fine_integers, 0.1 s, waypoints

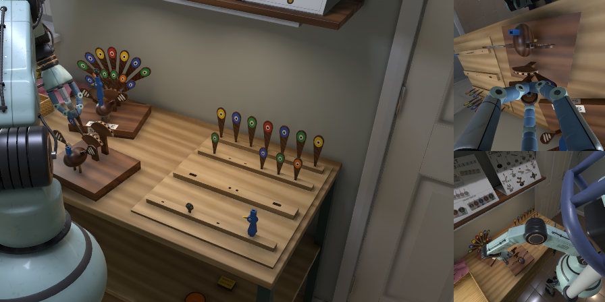R 426 302 181, -2 -47 -88, 61 70 -38, 0, tips 0 -6 145, 6 2 146, -9 6 146. Base. Camera -496 -694 919, 74 38 -56, 47 -88 3
42607,30232,18141,9417,27648,-6918,0,0,-649,14530,557,190,14561,-871,558,14621,0,0,0

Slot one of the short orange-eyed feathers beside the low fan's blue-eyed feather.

42615,29760,17354,9401,27698,-6801,2387,0,1352,13137,-2161,-1208,12246,1979,-1109,12359,-17,13,0
